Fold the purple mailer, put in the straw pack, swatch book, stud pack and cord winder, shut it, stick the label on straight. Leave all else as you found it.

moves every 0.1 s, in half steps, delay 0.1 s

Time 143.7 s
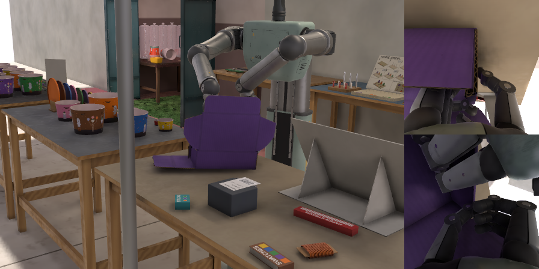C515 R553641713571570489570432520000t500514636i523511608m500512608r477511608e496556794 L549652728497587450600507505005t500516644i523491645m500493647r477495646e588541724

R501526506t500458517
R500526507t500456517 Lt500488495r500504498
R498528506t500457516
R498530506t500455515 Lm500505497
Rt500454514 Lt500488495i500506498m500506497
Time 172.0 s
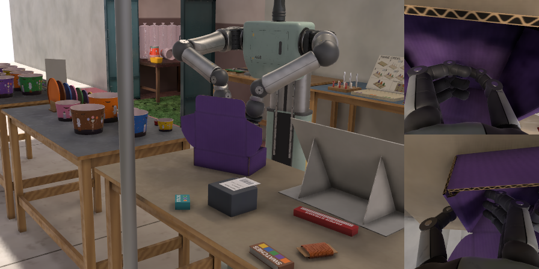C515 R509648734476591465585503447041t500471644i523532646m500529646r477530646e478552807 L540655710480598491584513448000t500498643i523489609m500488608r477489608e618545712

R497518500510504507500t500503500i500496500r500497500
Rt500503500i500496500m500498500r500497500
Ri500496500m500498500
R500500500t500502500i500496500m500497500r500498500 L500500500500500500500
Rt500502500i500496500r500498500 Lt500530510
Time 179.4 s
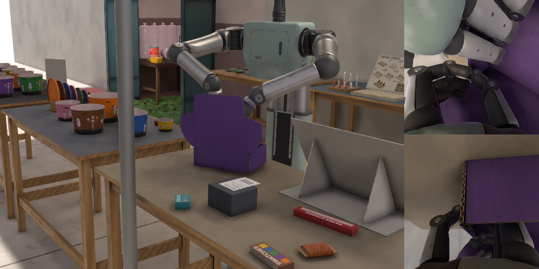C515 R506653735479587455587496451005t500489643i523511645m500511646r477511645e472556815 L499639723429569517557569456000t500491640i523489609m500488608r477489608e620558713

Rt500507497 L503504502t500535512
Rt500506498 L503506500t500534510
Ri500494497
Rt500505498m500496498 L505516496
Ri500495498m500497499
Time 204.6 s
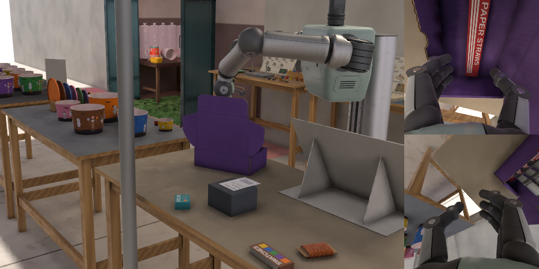C515 R518618787468590470522476406030t500476645i523523647m500523647r477523647e595543859 L520638726497600496452495412072t500546645i523454646m500456646r477455647e544532668

L561370499499470504500e519412482
L557370488499466504500e527402481
L554370479500464507500e541386479
L548372464498460509500e555380474
L542376449500454510500e562390459
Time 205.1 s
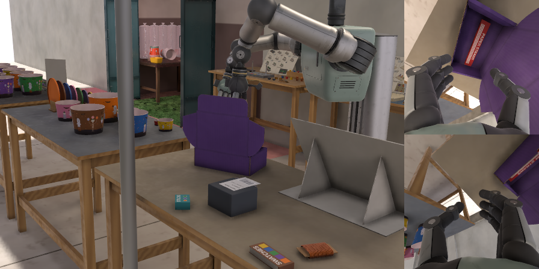C515 R518618787468590470523476406030t500476645i523523647m500523647r477523647e595543859 L535603724491599494481492402072t500546645i523454646m500456646r477455647e551506661

L534382430500448513500e572396442
L522394409502444514500e573414428
L510414392503442515500e577430416
L498434375503442515500e572454404
L490458366506442515500e564476398
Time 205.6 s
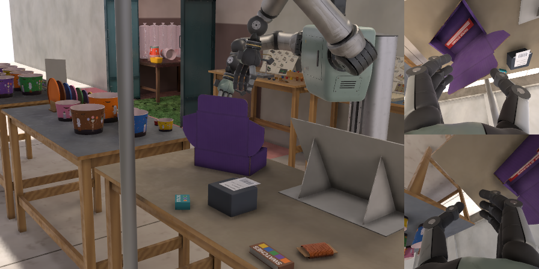C515 R518618787467590470523476406030t500476645i523523647m500523647r477523647e595543859 L541576701481598489531495405072t500546645i523454646m500456646r477455647e570480643

L482478363507444513500e564488403
L479494360509446512500e557504403
L478508365507450510500e543524405
L475520362508452509500e536542404
L475530365510454507500e532552409
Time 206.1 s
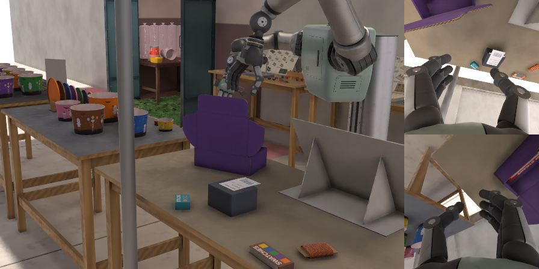C515 R518618787467590470523476406030t500476645i523523647m500523647r477523647e595543859 L536572668476596487570507429072t500546645i523454646m500456646r477455647e587480615

L477538363510454507500e534558413
L478544367509456505500e533562422
L482550370508456503500e531564430
L483554368509456502500e532568436
L485558372510458500500e528572444
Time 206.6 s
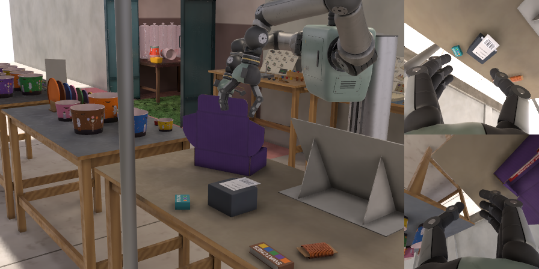C515 R518618787467590470522476405030t500476645i523523647m500523647r477523647e595543859 L529584629478597486593517469072t500546645i523454646m500456646r477455647e597496592

L488562372510458500500e527570452
L491564374508458499500e522560464
L495566375507456498500
L500570376508456496500e510562475
L503572378508456496500
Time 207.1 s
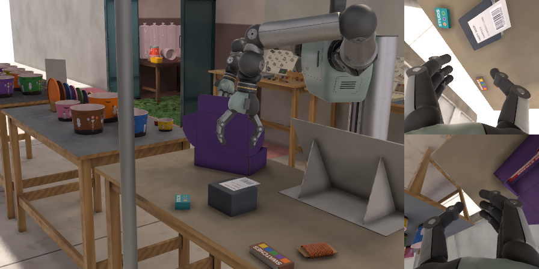C515 R518618787467590470522476405030t500476645i523523647m500523647r477523647e595543859 L527602595485598489598516510072t500546645i523454646m500456646r477455647e604513580

L508574378506456495500e498554486
L513572381505456494500e488548493
L517572382506462492500e482546497
L521570385503474492500e477544500
L529574384502484491500e472544504
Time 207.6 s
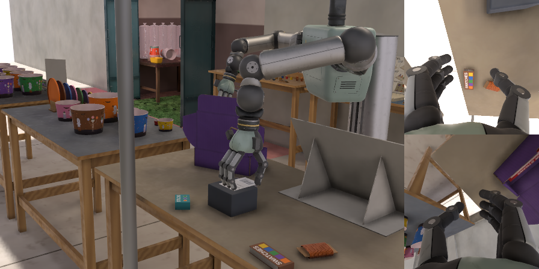C515 R518618787467590470523476405030t500476645i523523647m500523647r477523647e595543859 L530622562496600493588507547072t500546645i523454646m500456646r477455647e604528576

L535572386500494493500e467548507
L539566391500498493500e461552511
L542560399499500494500e461552515
L538548418500502497500e464552518
L525528451
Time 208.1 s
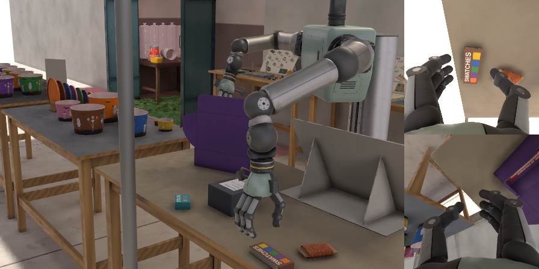C515 R518618787467590470522476405030t500476645i523523647m500523647r477523647e595543859 L539639536503600495586500551072t500546645i523454646m500456646r477455647e595541578

L509508485
hold
hold
hold
hold
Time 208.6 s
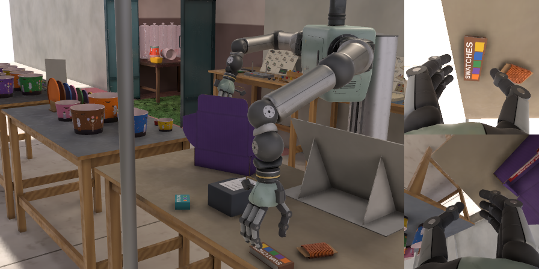C515 R518618787467590470522476405030t500476645i523523647m500523647r477523647e595543859 L542643529503600494586500551072t500546645i523454646m500456646r477455647e592545579

L502498504
L502496507
L504496505
hold
hold
hold
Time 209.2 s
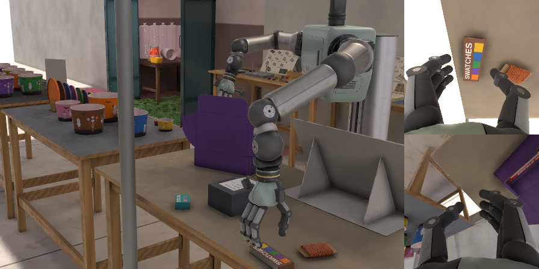C515 R518618787467590470523476405030t500476645i523523647m500523647r477523647e595543859 L542643530503600494586500551072t500546645i523454646m500456646r477455647e593545579

L505526504t500496500i500504500m500504500r500503500
L506554505t500495500i500506500m500505500r500505500
L505556504t500495500m500505500r500505500
L500540503t500495500i500505500m500505500r500505500
L502522501t500495500i500505500m500505500r500505500
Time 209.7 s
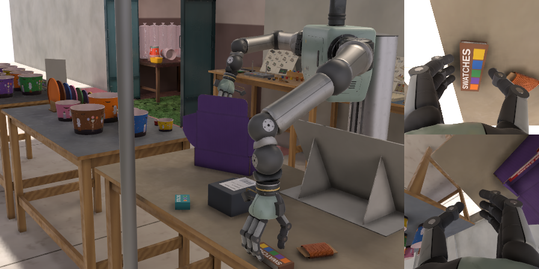C515 R518618787467590470522476405030t500476645i523523647m500523647r477523647e595543859 L542653530503600495586500551064t500542645i523459646m500460646r477460647e591550580

L503510502t500495500i500505500m500505500r500505500
Lt500495500i500505500m500505500r500505500
Lt500495500m500505500r500505500
Lt500495500i500505500m500505500r500505500
Lt500495500i500505500m500505500r500505500
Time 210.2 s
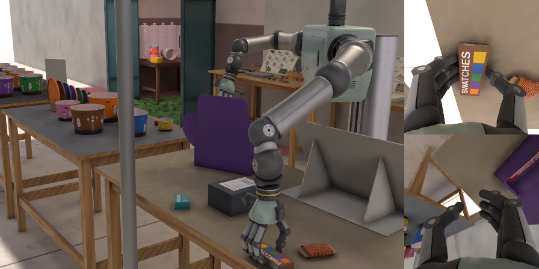C515 R518618787467590470522476405030t500476645i523523647m500523647r477523647e595543859 L542655530503600494586501551050t500535645i523464646m500467647r477467647e591552581

Lt500496500m500505500r500505500
Lt500495500i500505500m500505500r500505500
Lt500501500m500501500r500505500
Lt500501500i500504500r500500499
Li500504500
Li500505500r500499500
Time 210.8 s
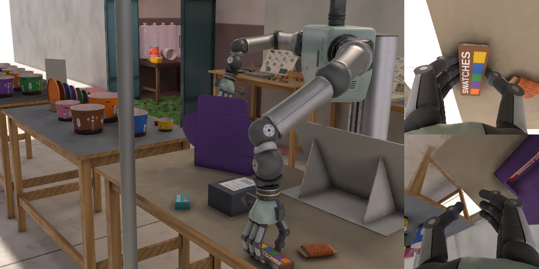C515 R518618787467590470522476405030t500476645i523523647m500523647r477523647e595543859 L542655530503600494586501551044t500533645i523468646m500471647r477472647e591552581

hold
Li500504500
Li500504500
Li500504500
Li500504500
Lt500497500i500501500m500502500r500502500
Lt500491498i500503499m500505499r500505499
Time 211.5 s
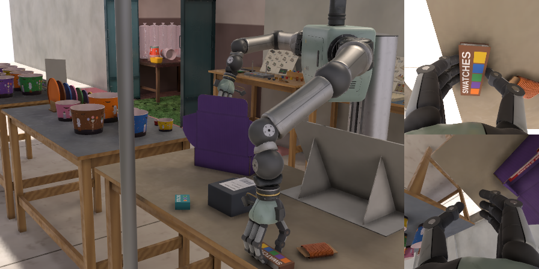C515 R518618787467590470522476405030t500476645i523523647m500523647r477523647e595543859 L542655530503600494586501551044t500533645i523472646m500471647r477471647e591552581

L503498502t500486497i500506499m500507499r500507499
L502486501t500485496i500508498m500508498r500508498
L498468506498502499500t500485496i500509498m500509498r500509498
L480432530499514502500
L459400557499528504500m500509498
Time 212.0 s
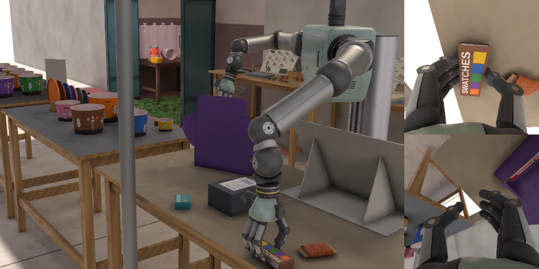C515 R518618787468590470522476405030t500476645i523523647m500523647r477523647e595543859 L542653530503600494586500550040t500530644i523472646m500472647r477473647e592550580

Re494500501 L453390580498534506500e532436484
L457400598498534506500e531446489
L461414609498534506500e526462492
L465420614498532506500e518470496
L471424619498530506500e507472500
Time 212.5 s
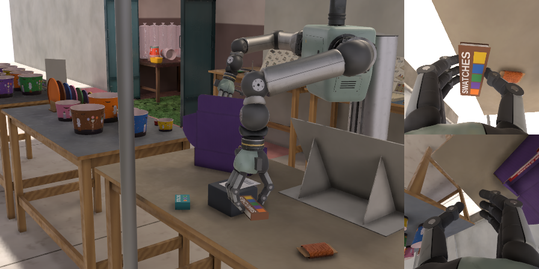C515 R518618787467590470523476405030t500476645i523523647m500523647r477523647e595543859 L530627552496600492597506523040t500530644i523472646m500473647r477473647e602535575

L474428622498530506500e496470505
L480430628496528505500e488464509
L486434630496526505500e478454516
L490438628496526505500e474448520
L492438632498528503500e466442527
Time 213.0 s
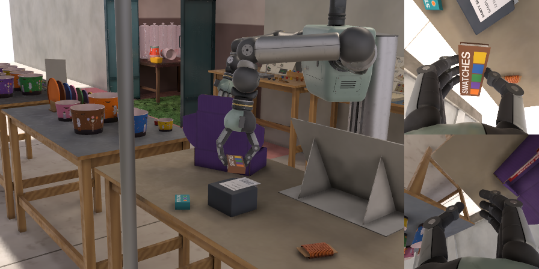C515 R518618787467590470523476405030t500476645i523523647m500523647r477523647e595543859 L524608585488599489599512496040t500530644i523472646m500473647r477473647e603526576

L497440632498526503500e463434535
L502442632499526502500e459428544
L506442630497526500500e458426551
L509442633497526500500e458422561
L510444634497526500500e457428565
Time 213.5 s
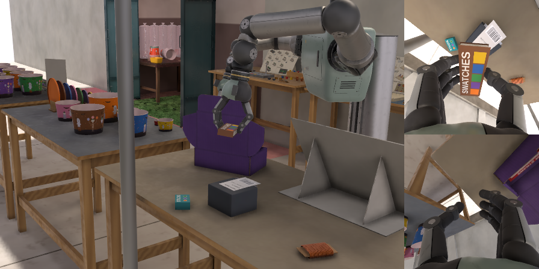C515 R518618787467590470522476405030t500476645i523523647m500523647r477523647e595543859 L522594617483598489595514473040t500530644i523472646m500473647r477473647e593508586

L513446634497526500500e461428574
L518448635498524499500e465424584
L522450633500518497500e469436587
L523452634501510498500e464450589
L527456632501504498500e464460589
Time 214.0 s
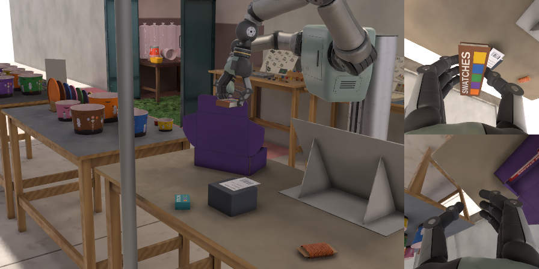C515 R518618787467590470522476405030t500476645i523523647m500523647r477523647e595543859 L526578656480597489586512451040t500530644i523472646m500473647r477473647e584488607

L530462634502502497500e464464596
L530470634504500495500e466472600
L530482634505500494500e466484603
L532496636503500492500e465494607
L528522630503500490500e457510611
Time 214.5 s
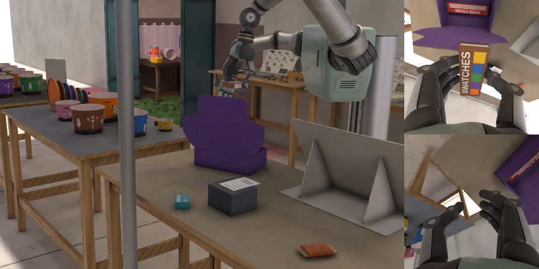C515 R518618787467590470522476405030t500476645i523523647m500523647r477523647e595542859 L533570693483598490586510449040t500530644i523472646m500473647r477473647e575479634

L522548623503500490500e451528606
L506584600505500491500e439558589
L491610577505500491500
L477624546505500494500
L470632525504500495500
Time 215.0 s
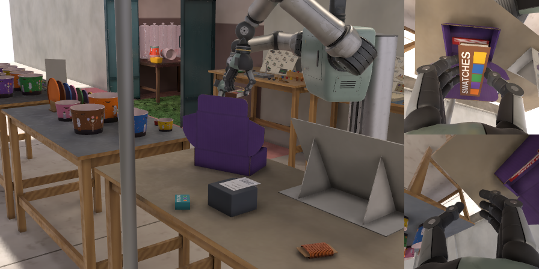C515 R518618787467590470522476405030t500476645i523523647m500523647r477523647e595543859 L536587724493599492586502450040t500530644i523472646m500473647r477473647e560490660

L464634510502500497500e455588536
L458636503
L454632495503500500500e459610517
L455626490e462624504
L471578488e478582499
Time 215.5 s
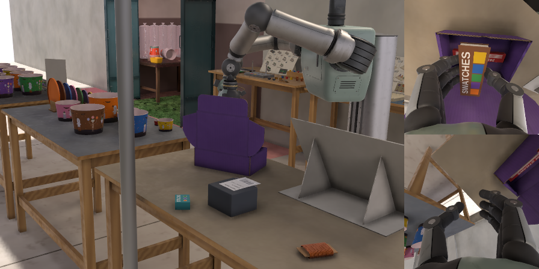C515 R518618787467590470522476405030t500476645i523523647m500523647r477523647e595543859 L526623728497600494586499450040t500530644i523472646m500473647r477473647e548515670

L490526490e493532500
hold
hold
hold
hold
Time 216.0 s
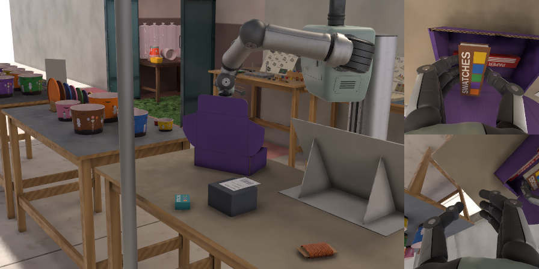C515 R519618787467590470523476405030t500476645i523523647m500523647r477523647e595543859 L522633727497600494586500450040t500530644i523472646m500473647r477473647e545526669

L499500494
L500500493
hold
hold
L502498497
